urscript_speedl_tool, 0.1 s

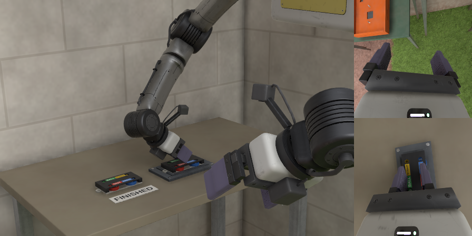R -1 520 1398, 59 67 45, 61 0 -80, 32. L 84 302 669, -58 65 49, 81 37 46, 94. Base. Camera 566, -1 28 96, 100 3 0

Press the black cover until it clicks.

speedl(in_tool([0.015, 0.001, -0.008, 0.00, 0.00, 0.00]), a=5) # right
rq_move(169) # right
speedl(in_tool([0.000, 0.000, 0.000, 0.00, 0.00, 0.00]), a=5) # left
rq_move(0) # left
set_base([0.000, 0.000, 0.00])
